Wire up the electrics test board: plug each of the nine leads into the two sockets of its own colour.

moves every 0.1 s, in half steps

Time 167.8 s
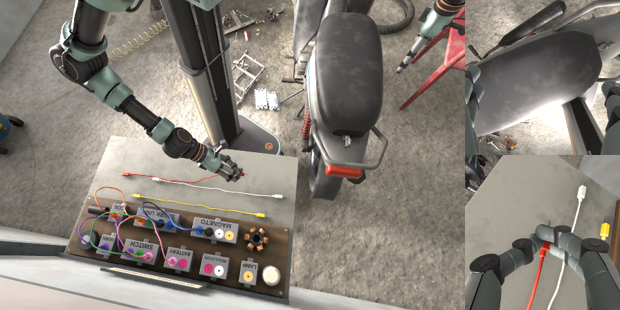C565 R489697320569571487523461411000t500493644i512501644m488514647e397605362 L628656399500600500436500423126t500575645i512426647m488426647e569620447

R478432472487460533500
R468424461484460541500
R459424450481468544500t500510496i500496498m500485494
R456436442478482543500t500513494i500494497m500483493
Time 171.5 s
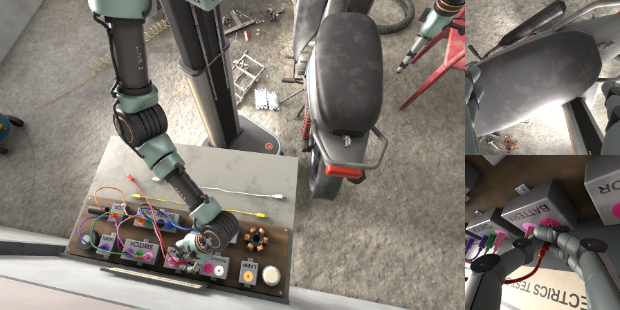C565 R449693249441576472568527432000t500493645i512500644m488513647e437620325 L628656399500600500436500423126t500575645i512426647m488426647e569620447

R498510501
R496510501t500511494i500496498m500484493
R494512502t500514493i500494497m500482492
R495512504t500517491i500492496m500480491
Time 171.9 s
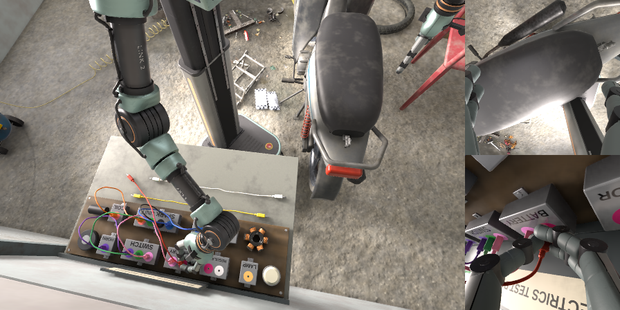C565 R449695249441576471568527432000t500493644i512499643m488513647e438620325 L628656399500600500436500423126t500575645i512426647m488426647e569620447

R495514504502500499500t500519490i500490495m500478490
R495514504t500521488i500489493m500476488
Rt500524486i500487492m500474487
hold
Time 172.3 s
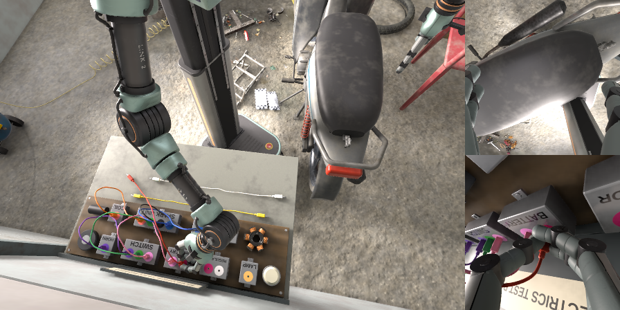C565 R448696249441576471568526432000t500494644i512497642m488513646e439620325 L628656399500600500436500423126t500575645i512426647m488426647e569620447

Rt500523486
Ri500489493
R495510504t500512494i500494497m500486495
R499504503t500500501i500500501m500499500
R499500503t500498500i500502500m500501500
R499498503t500498500i500503500m500503500
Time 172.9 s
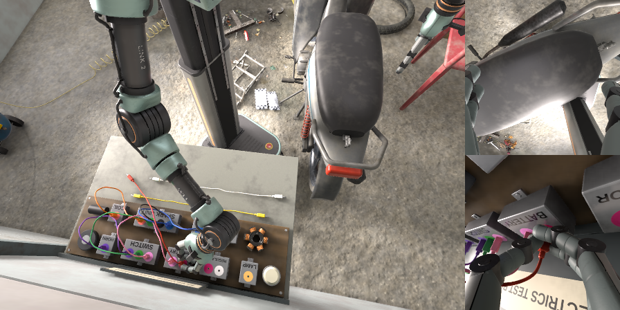C565 R449696249442576471568527432000t500492645i512499644m488514647e438620324 L628656399500600500436500423126t500575645i512426647m488426647e569620447

R499496503t500497499i500504499m500503499
R501494504t500492500i500513501m500507499
R507484508t500490501i500516503m500510500
R516472513t500491501i500515503m500506500
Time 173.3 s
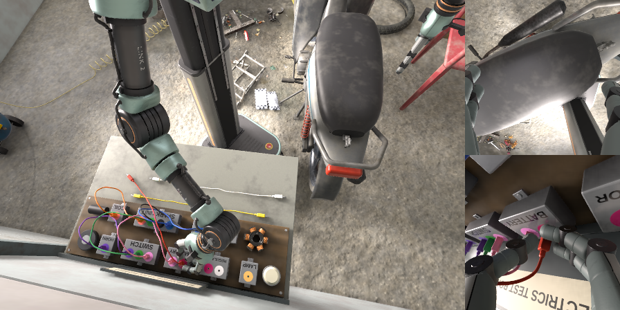C565 R449695250442576472568527432012t500485645i512508644m488520646e438620325 L628656399500600500436500423126t500575645i512426647m488426647e569620447

R518458525506496500500i500510503m500500501
R517444545517488500500m500496500
R502436566533476502500i500503501
R484432586550462502500t500499500i500502500
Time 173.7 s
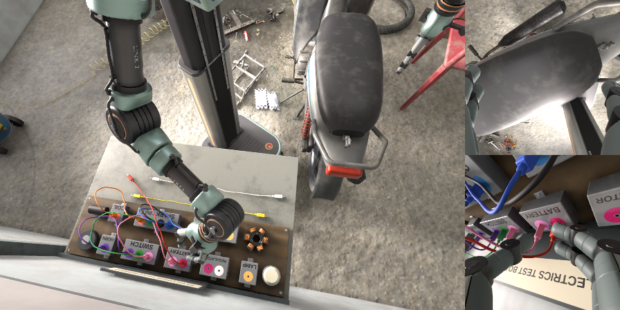C565 R453684259444579476574535442022t500480645i512518647m488520647e430619327 L628656399500600500436500423126t500575645i512426647m488426647e569620447

R464442596562454504500
R451452599567450506500
R440464599568450508500
R434474595568448508500
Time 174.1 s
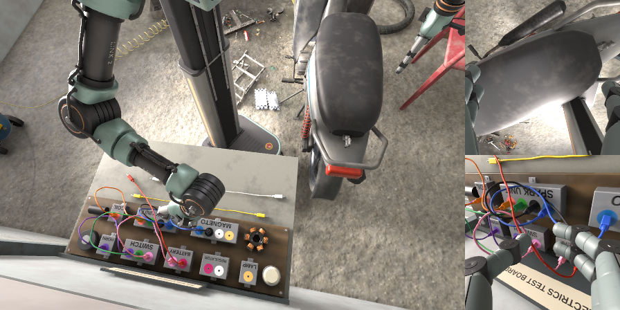C565 R444674279446584494584553491023t500479645i512519646m488520646e410607325 L627656399500600500436500423126t500575645i512426647m488426647e569620447

R428482590568450508500
R421488589569450507500
R413498586569454507500
R405506580569456507500
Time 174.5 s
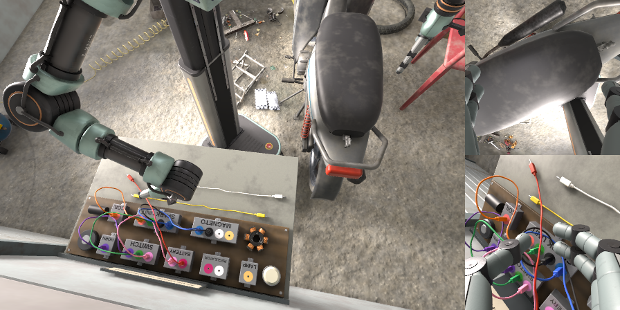C565 R428672298441579514575548546023t500479645i512519646m488520646e398592322 L628656399500600500436500423126t500575645i512426647m488426647e569620447

R399518572570458503500
R396528562568462499500
R397542551566468493500
R398554542564472488500
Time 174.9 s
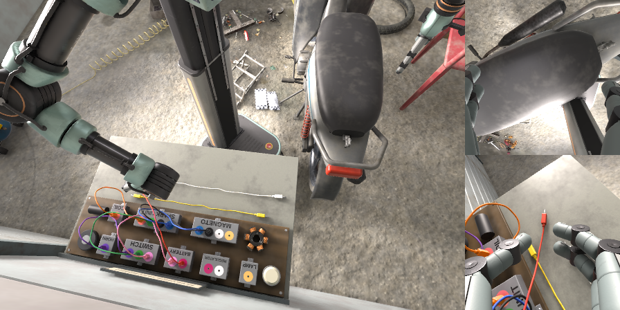C565 R407677312435568533556515581023t500479645i512519646m488520646e393587325 L628656399500600500436500423126t500575645i512426647m488426647e569620447

R409566531557476482500
R424574519551482476500
R445574513543488472500
R464568506534492472500
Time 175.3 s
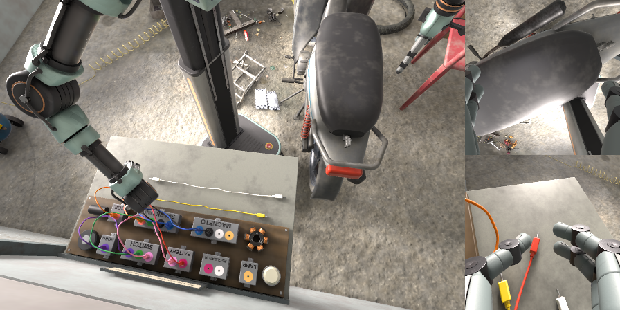C565 R391692317440563550545474586023t500479645i512519646m488520646e396597332 L627656399500600500436500423126t500575645i512426647m488426647e569620447

R479554502521496477500
R490538502509498486500
R496522501
R499510503
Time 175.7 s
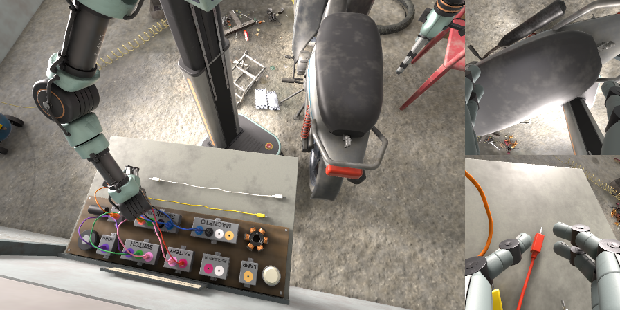C565 R388701317446564556540461583023t500479645i512519646m488520646e401604333 L628656398500600500436500423126t500575645i512426647m488426647e569620447

R499502503500500500500
hold
hold
R500508500t500504500i500495500m500495500
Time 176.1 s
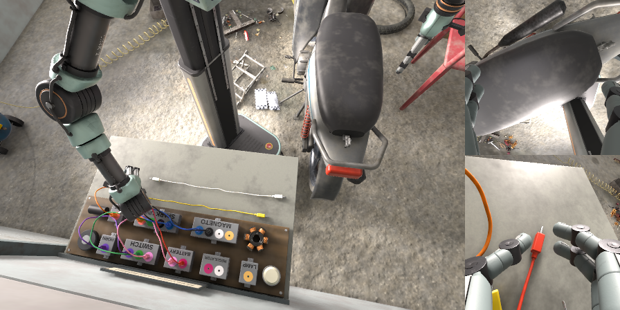C565 R388702317446563556540460583023t500479645i512519646m488520646e402604333 L628656399500600500436500423126t500575645i512426647m488426647e569620447

R498520501499502498500
R498522501t500504500
R501516502t500504500i500495500m500495500
R501508502t500504500i500495500m500495500
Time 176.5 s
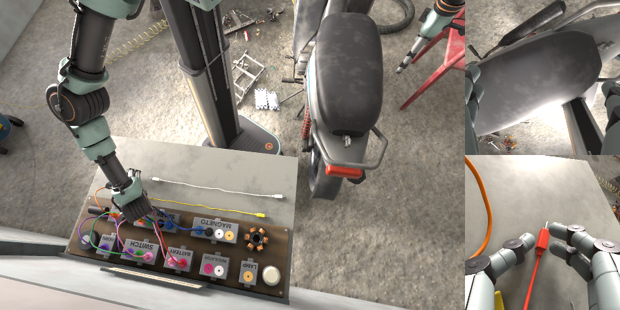C565 R388706317448564556540460583013t500484645i512514646m488514646e405607333 L628656399500600500436500423126t500575645i512426647m488426647e569620447

R499504503t500504500i500495500m500495500
R499504503t500504501i500495500m500495500
Rt500499501i500495500m500499500
Ri500495500
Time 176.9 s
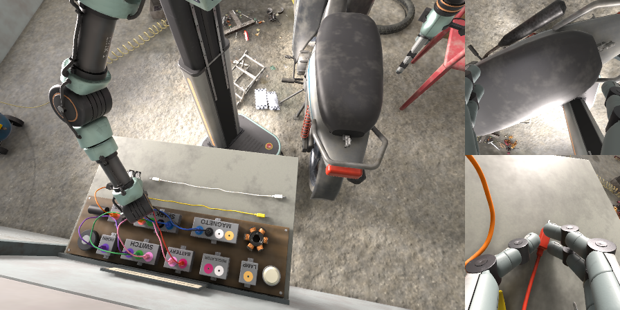C565 R388706317447564556540461583004t500489645i512509647m488512647e406608333 L628656399500600500436500423126t500575645i512426647m488426647e569620447

Rt500501500i500499500m500497499
Rt500511496i500493497m500489496
Rt500521489i500486492m500481491
Rt500527484i500481489m500475488
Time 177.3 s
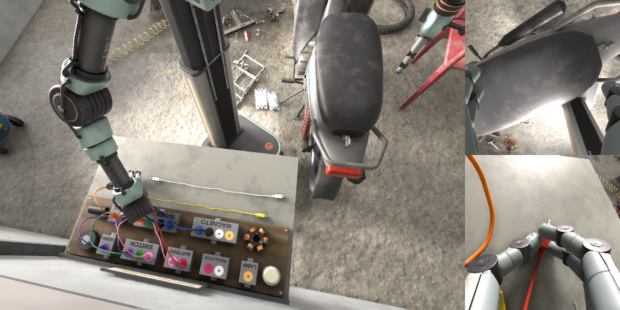C565 R388707317447564556540460583000t500492644i512502644m488512647e406608333 L628656399500600500436500423126t500575645i512426647m488426647e569620447

Rt500524485m500475487
Rt500523486i500488493m500473486
Rt500522487
R499496503498500501500t500517491i500493496m500477489
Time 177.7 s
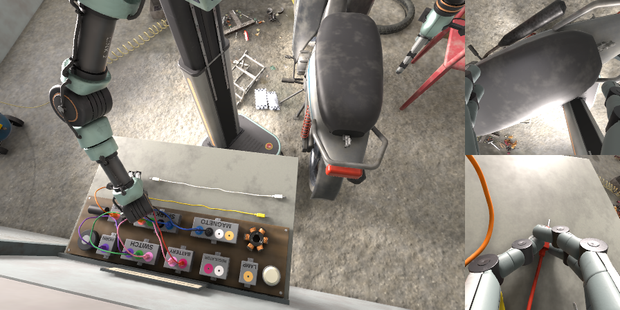C565 R388707317447564556540460583000t500494643i512498642m488512647e406608333 L628656399500600500436500423126t500575645i512426647m488426647e569620447

R499480503t500511495i500497499m500481492
R500460500497502503500t500507497i500500501m500484493
R506434493491506514500
R516412485483512524500t500509496i500499499
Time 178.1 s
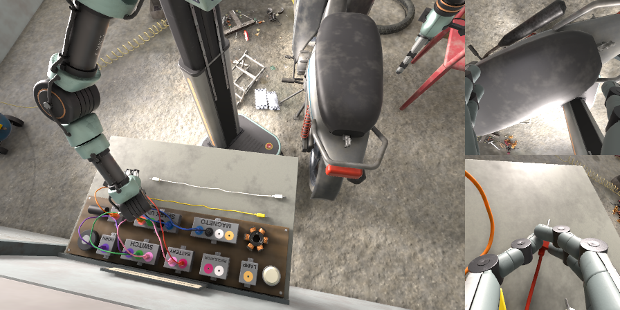C565 R389699316446564555543465583000t500492644i512500644m488512647e400602332 L628656399500600500436500423126t500575645i512426647m488426647e569620447

R531396469474514527500t500511495i500497498
R545392455465516526500t500513494i500495497m500481492
R561404442459518522500t500516492i500493496m500479490
R572422431455520517500t500518490i500491495m500477489
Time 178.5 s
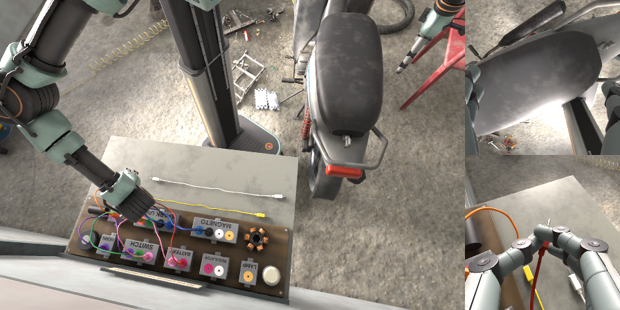C565 R397679307439565546556494583000t500493644i512499643m488512647e393584320 L628656399500600500436500423126t500575645i512426647m488426647e569620447

R583438420449522513500t500521488i500490494m500475487
R588456418445522508500t500523486i500488493m500473485
R593470419444524505500t500517491i500493496m500476489
R597478419440526500500t500513493i500496498m500479490
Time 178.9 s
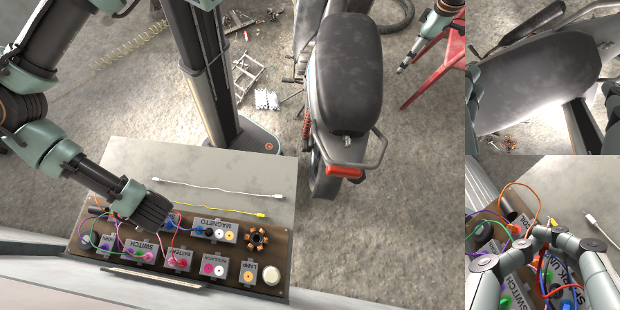C565 R413669291440574531566524571000t500493644i512498642m488512647e398579310 L628656398500600500436500423126t500575645i512426647m488426647e569620447

R599488423436528495500t500509496i500499500m500483492
R601496424432530492500t500512494i500497498m500480491
R602504426432532490500t500509496i500499499m500483492
R605510429431534488500t500512494i500496498m500481491
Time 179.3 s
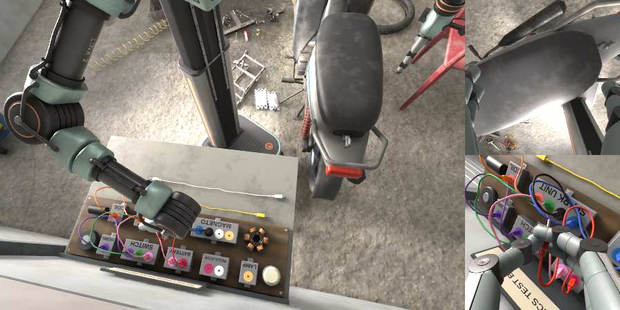C565 R437668271447585502581549533000t500492644i512499643m488512647e406595314 L627656399500600500436500423126t500575645i512426647m488426647e569620447

R607518432430534486500t500515492i500494497m500478490
R604528436431534484500t500518490i500492495m500476488
R599542440433534481500t500520489i500490495m500474487
R588552444435532482500t500522486i500489493m500472485
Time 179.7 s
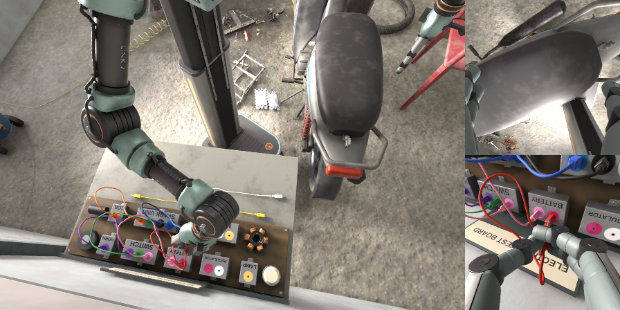C565 R457673257453585477588547492000t500493644i512498642m488512647e426615323 L628656398500600500436500423126t500575645i512426647m488426647e569620447

R563562454445528485500t500522487
R536564466454520488500
R512552480471510492500m500471485
R498540490485504495500
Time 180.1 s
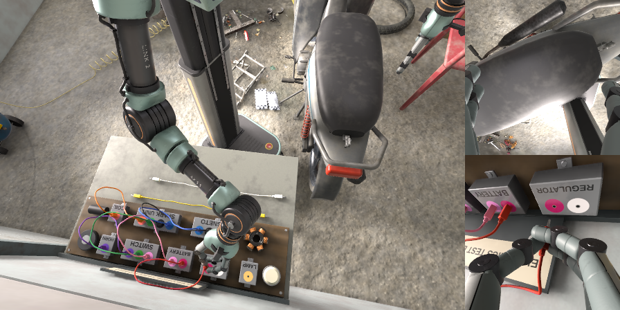C565 R469685247454577455587528460000t500493644i512497641m488512647e441623329 L628656399500600500436500423126t500575645i512426647m488426647e569620447

R492522497495502498500t500519490i500492496m500473486
Rt500514493i500496498m500477489
Rt500508497i500500501m500482492
Rt500507497i500501500
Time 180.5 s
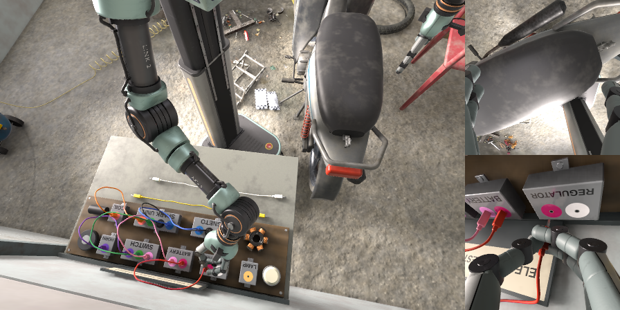C565 R468688246454576453587527458000t500493644i512498642m488512647e442623329 L628656399500600500436500423126t500575645i512426647m488426647e569620447

Rm500483492
R499502503t500509496
R497506503
R497508503
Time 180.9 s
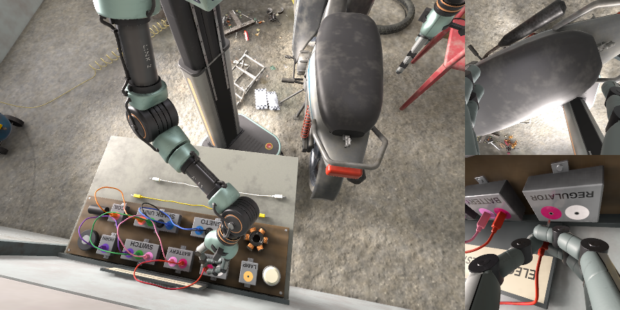C565 R468689246455576454587527459000t500492645i512499642m488512647e442623330 L628656399500600500436500423126t500575645i512426647m488426647e569620447

R498508501
R500510500
R500510500
R499508503
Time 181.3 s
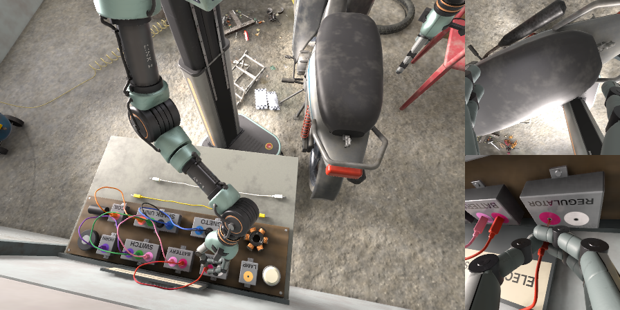C565 R468691246455576454587527459000t500492645i512499642m488512647e443624330 L628656399500600500436500423126t500575645i512426647m488426647e569620447

R497508503
R497510503
R499510503
R498510501
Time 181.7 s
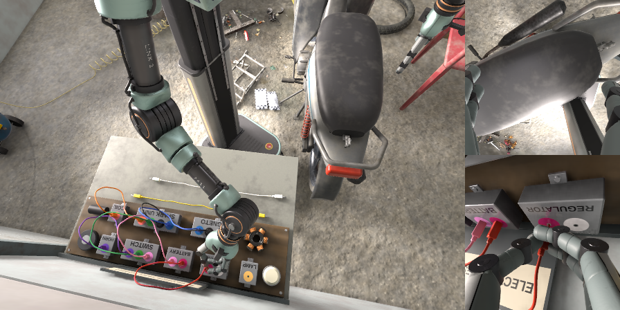C565 R468694247455576453587527459000t500492645i512499642m488512647e444624330 L628656399500600500436500423126t500575645i512426647m488426647e569620447

R496510501
R494512502t500512495i500497499m500481492
R494514502t500514493i500494498m500479490
R494514502500500500500t500517491i500493496m500477488
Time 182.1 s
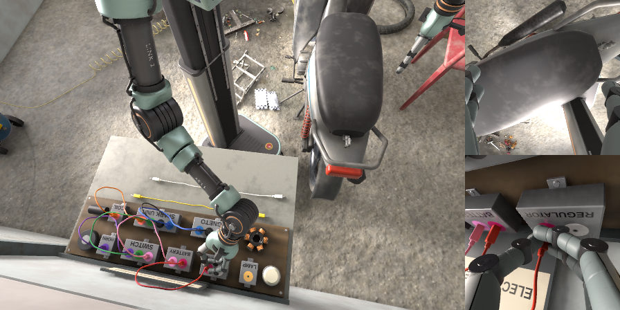C565 R468695246455576453587526459000t500492645i512498642m488512647e445624330 L628656399500600500436500423126t500575645i512426647m488426647e569620447

R494514502t500519489i500491495m500475487
R494514502t500522488i500490494m500473486
Rt500523487i500490494m500472485
hold
hold
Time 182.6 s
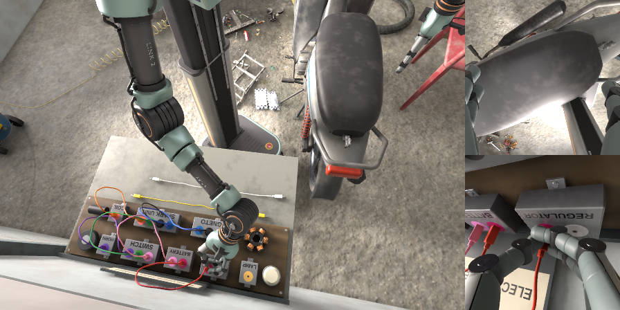C565 R468696246454575452587526458000t500493644i512496641m488511647e445624330 L628656399500600500436500423126t500575645i512426647m488426647e569620447

R497506503t500512494i500495497m500485494
R497502503t500499500i500500501m500499500
R496500501t500499500i500502500m500501500
R497498503t500498500i500503500m500503500
